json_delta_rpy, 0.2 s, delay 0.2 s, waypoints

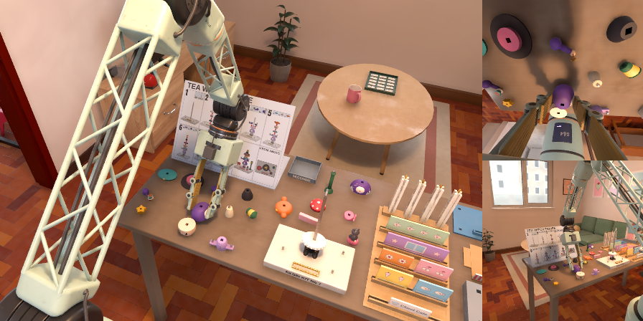R 576 -20 53, -51 7 -86, -14 -99 0, 57. Camera -125 -415 956, 70 27 -66, 38 -92 3

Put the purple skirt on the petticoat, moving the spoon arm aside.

{"arm": {"position": {"x": -0.9, "y": -25.9, "z": 42.0}, "rotation": {"roll": 0.0, "pitch": 0.0, "yaw": -6.5}, "grip": 0.29}}
